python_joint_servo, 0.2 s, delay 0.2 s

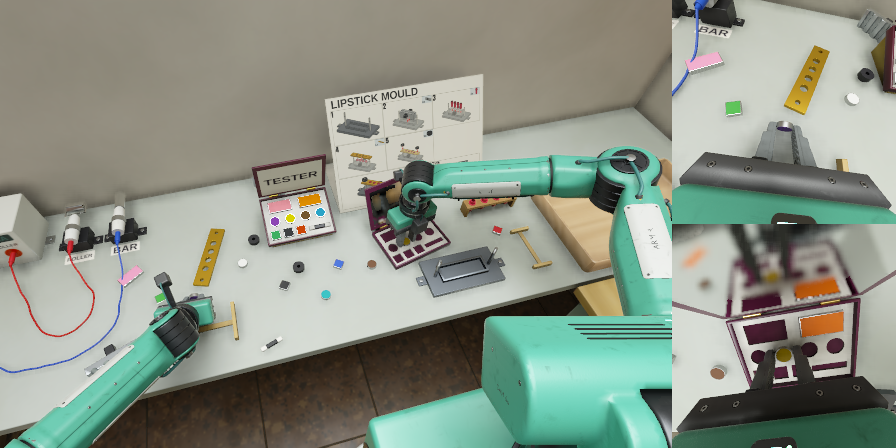R joints 94 28 -107 93 -86 74 -129, 606 -102 20, -1 1 -100, 23 -97 -1, 27. L joints 88 82 -112 121 -146 41 -115, 565 429 16, 71 -2 -71, -3 -100 0, 23. Torso joints 598. Base. Camera 56 218 886, 59 -15 -80, -25 -97 0
right.servo_j([1.645, 0.481, -1.873, 1.623, -1.504, 1.297, -2.253])
right.gripper.move(0.027)
left.servo_j([1.536, 1.440, -1.953, 2.112, -2.556, 0.710, -2.002])
left.gripper.move(0.023)
torso.move(0.598)
base.move(0.000, 0.000, 0.000)

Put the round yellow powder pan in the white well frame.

left.servo_j([1.549, 1.437, -1.951, 2.107, -2.506, 0.722, -2.038])
left.gripper.move(0.019)
